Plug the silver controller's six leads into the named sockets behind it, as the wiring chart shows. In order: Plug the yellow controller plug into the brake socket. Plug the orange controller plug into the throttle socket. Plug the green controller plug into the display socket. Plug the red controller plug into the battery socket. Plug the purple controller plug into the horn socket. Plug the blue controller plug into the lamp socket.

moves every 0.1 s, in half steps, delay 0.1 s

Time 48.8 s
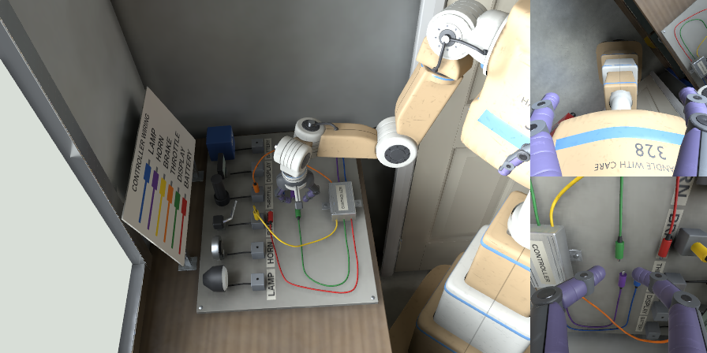C552 R492780450499598517400500495028t500477646i500522647e552728451 L590660365500600500421500562126t500575646i500426647e653594365

hold
hold
R503522505
R501548508
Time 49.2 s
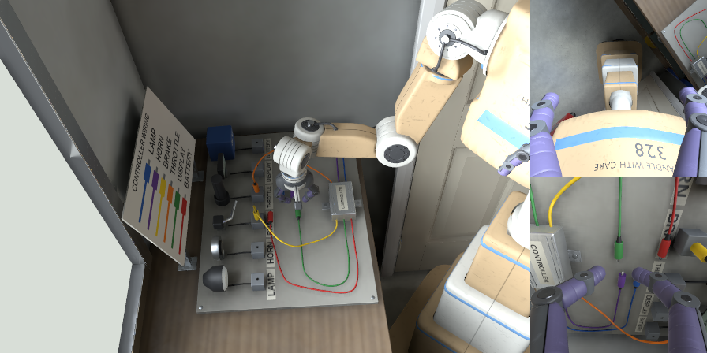C552 R492781450499599517400500495028t500477646i500522647e551728451 L590660365500600500421500562126t500575646i500426647e653594365

R501558511500498500500
R502554510
R504548508
R503536505
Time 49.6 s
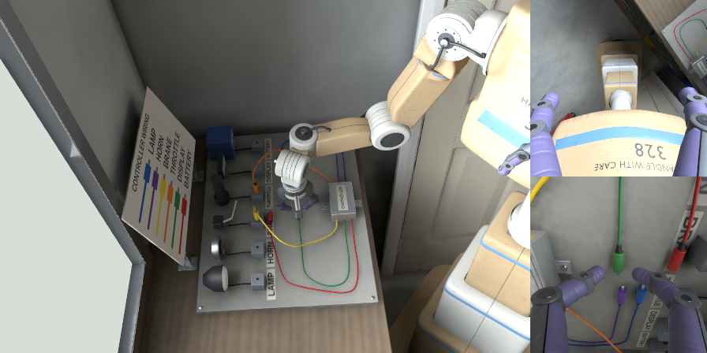C552 R491793453500598518400501494028t500477646i500522647e549727463 L589660365500600500421500562126t500575646i500426647e653594365

R503526505
R503520505
R502512504
R503508503
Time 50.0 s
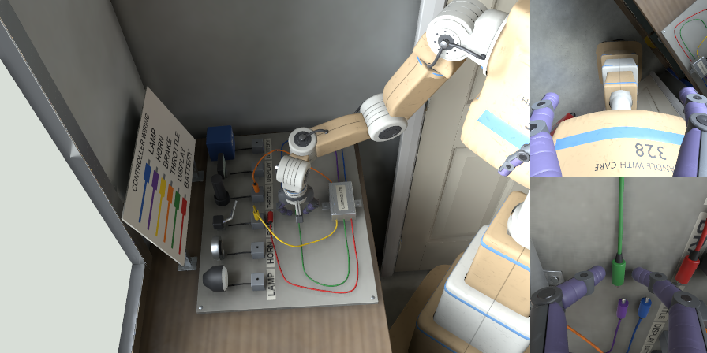C552 R492800454500598518400501495028t500477646i500522647e547726469 L590660365500600500421500562126t500575646i500426647e653594365

R502504501
R504500501
R504500501
Rt500502500i500496499
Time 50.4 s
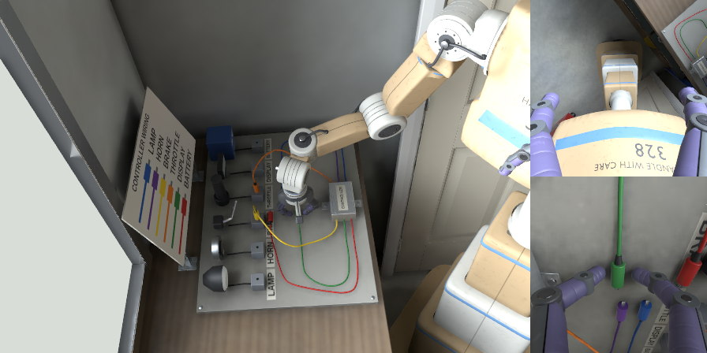C552 R491800454499598517400500495028t500477646i500522646e546725470 L590660365500600500421500562126t500575646i500426647e653594365

Rt500506498i500490497
R504498501t500512496i500481493
R503496500t500518494i500476490
Rt500514495i500481492
Rt500508498i500490497
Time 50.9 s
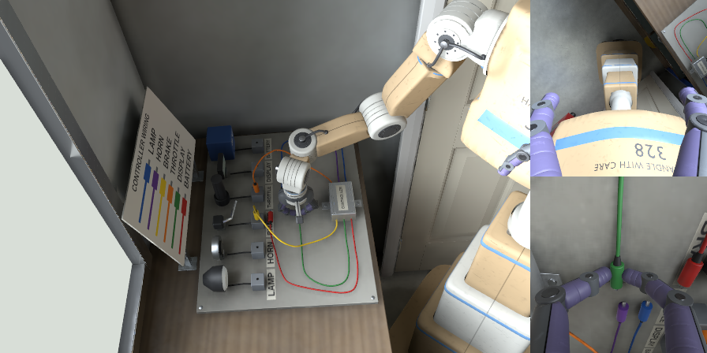C552 R491801454499598517400500495009t500485643i500510642e546725470 L589660365500600500421500562126t500575646i500426647e653594366

R504498501t500503499i500497500
R504500501
Rt500504498i500494498
Rt500506498i500491497
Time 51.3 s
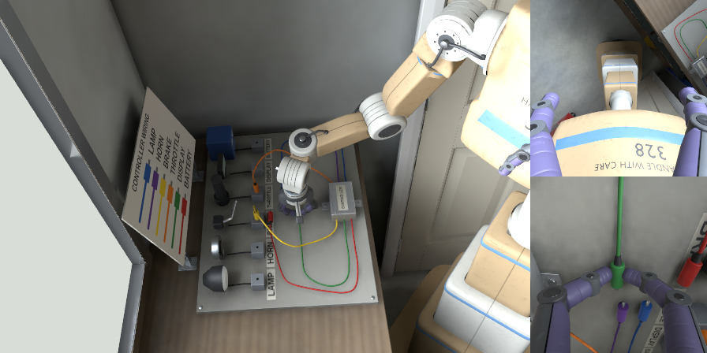C552 R491801454499598517400500495010t500485644i500511644e546725470 L590660365500600500421500562126t500575646i500426647e653594365

Rt500508497i500488495
Rt500510497i500486494
Rt500511496i500484493
Rt500513494i500482491
hold
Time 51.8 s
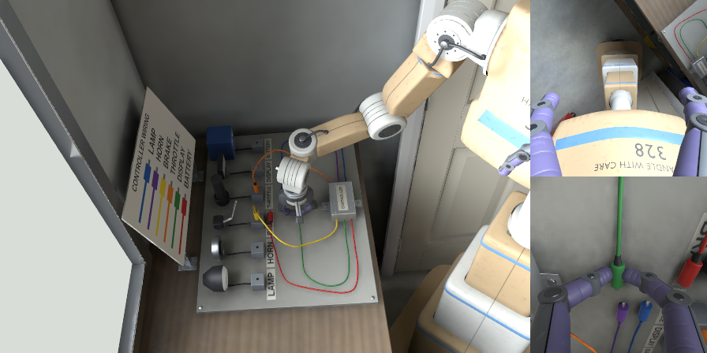C552 R491801454499598517400500494008t500486644i500511643e546725470 L590660365500600500421500562126t500575646i500426647e653594365

R504496498t500514494i500480491
R504490495
R504482495
R504470495t500509497i500487495
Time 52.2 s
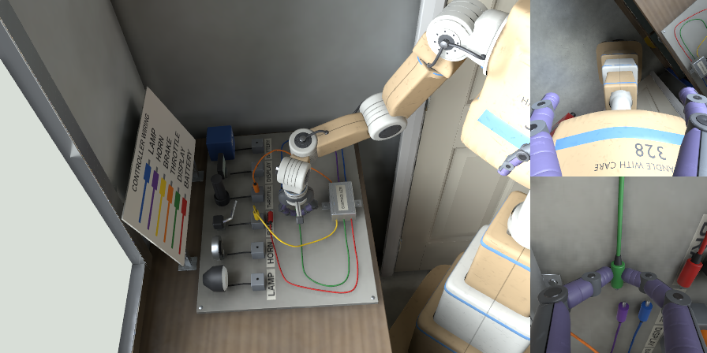C552 R492800453499598517400500495008t500486644i500510644e547726470 L589660365500600500421500562126t500575646i500426647e653594365

R501460496499502502500t500504499i500494498
R498452499499504504500t500505498i500493497
R496442502498512509500t500508497i500490496
R495436506494524513500t500510496i500487494
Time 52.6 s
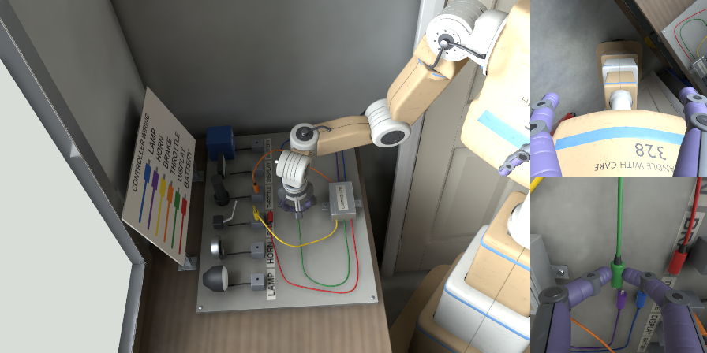C552 R491793453498599516400498496009t500485645i500511644e550727465 L590660365500600500421500562126t500575646i500426647e653594365

R494434511489534522500t500512495i500484492
R494436516489540530500t500513494i500482491
R492436522485542534500t500514493i500480489
R489440522484540536500i500480490
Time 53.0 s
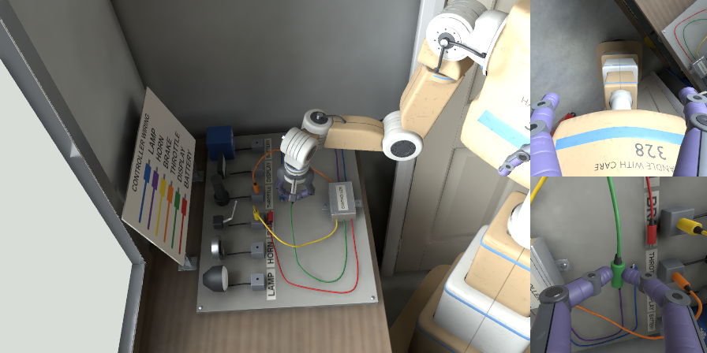C552 R489779455485598511403483520008t500486645i500510644e558730457 L590660365500600500421500562126t500575646i500426647e653594365

R486444527482536537500t500515494i500479490
R482446532481534539500
R478450536480534540500
R476458542480530540500
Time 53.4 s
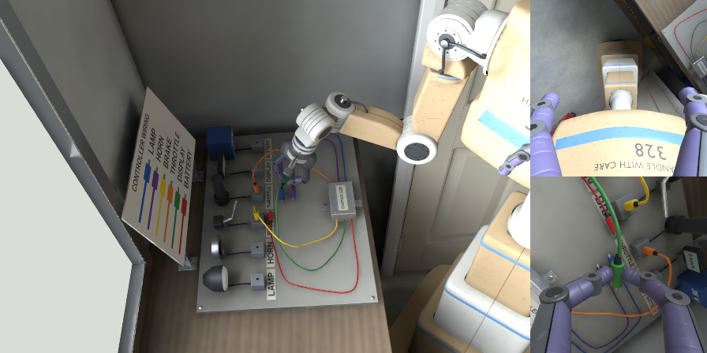C552 R485768460462592505420464548007t500486645i500510644e566732456 L590660365500600500421500562126t500575646i500426647e653594366

R473466548477528543500e554496601
R474472551474524544500e564488614
R474482554472522544500e565484582
R472492557470522543500e556488533
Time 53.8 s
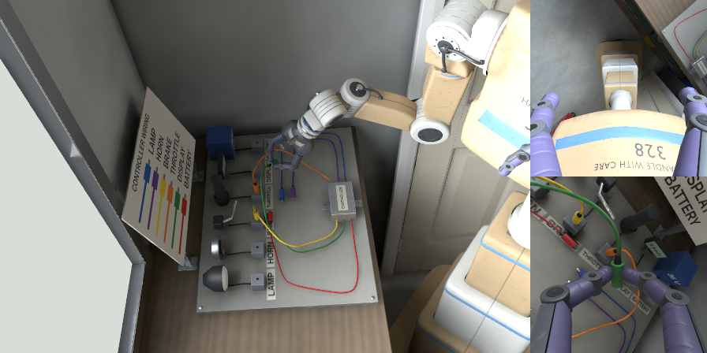C552 R478761470437578501445455570007t500486645i500510644e577731473 L590660365500600500421500562126t500575646i500426647e653594366

R473504558470522543500e542496503
R474516557467520543500e527500489
R477528553464518540500
R479536550463518539500
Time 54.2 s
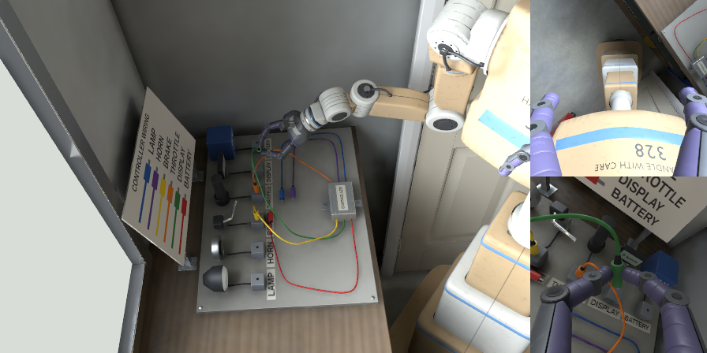C552 R470761482417556497471461587007t500486645i500510644e585730476 L590660365500600500421500562126t500575646i500426647e653594365

R486546543461516538500
R491554534458516535500
R492554522463512529500
R496552515469510521500
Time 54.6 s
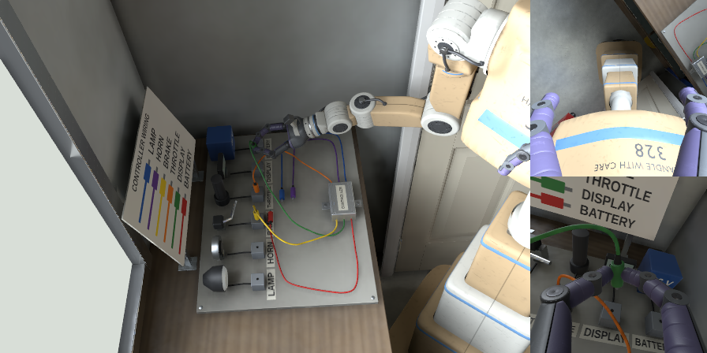C552 R466770491405530496490484598007t500486645i500510644e582731474 L590660365500600500421500562126t500575646i500426647e653594365

R499544507479506513500t500513494i500482491
R501536506488504508500t500508497i500489496
R502528504495502503500t500506498i500492497
R502522501
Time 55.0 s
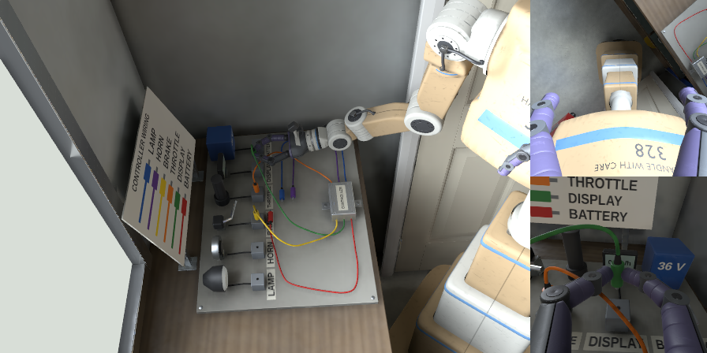C552 R465781493402518496496500600008t500486645i500510645e572730476 L590660365500600500421500562126t500575646i500426647e653594365

R503514500
R503506500
hold
hold
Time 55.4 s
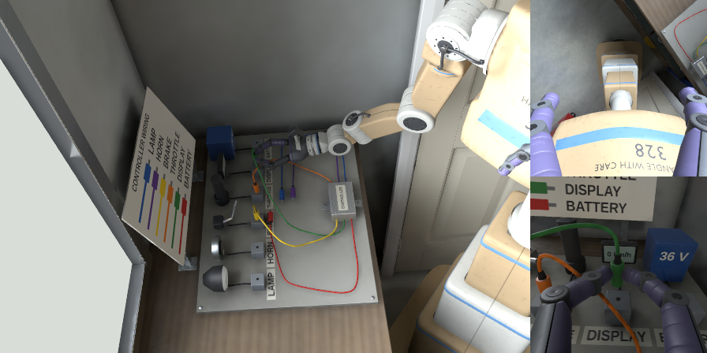C552 R465785493402518497497501600009t500486645i500511645e569730478 L590660365500600500421500562126t500575646i500426647e653594365

R506506502497500503500
R511514506495500506500
R509510505496500505500
R506504502
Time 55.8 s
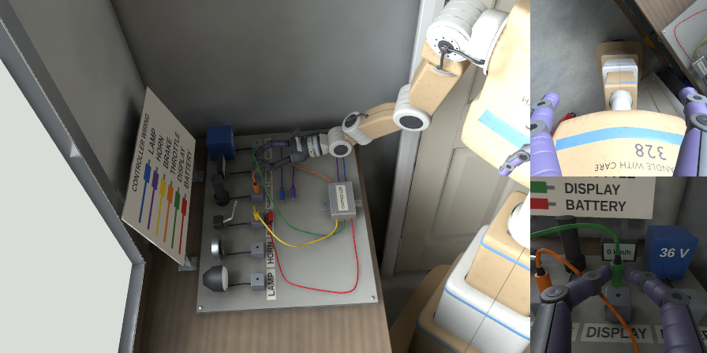C552 R465787494401515496497502600009t500486645i500511645e566729479 L590660365500600500421500562126t500575646i500426647e653594365

R503500500
R503500500
R503500500
R503502500
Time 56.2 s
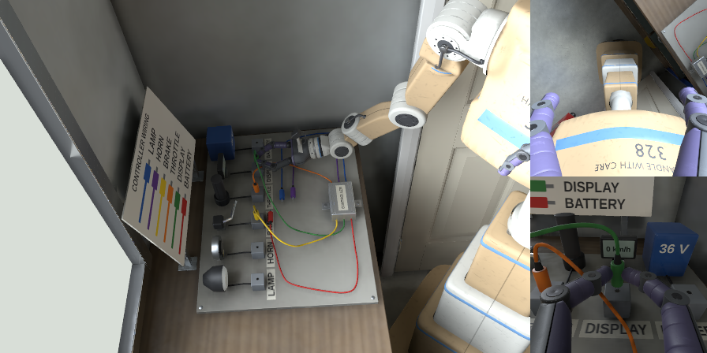C552 R466788494401515496497503600009t500486645i500511645e564728480 L590660365500600500421500562126t500575646i500426647e653594365

R503502500
R502502501
R502500501
R504500501
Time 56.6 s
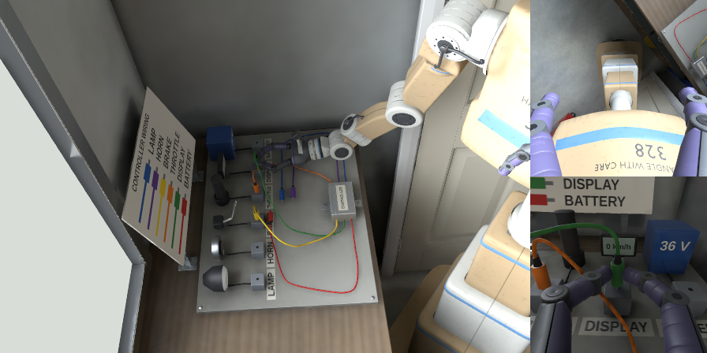C552 R466789494401515496497503600008t500486645i500510645e562728481 L590660365500600500421500562126t500575646i500426647e653594365

Rt500502500i500498500
R503496500t500502500i500498500
Rt500500502i500503504
R503496500t500501502i500502503
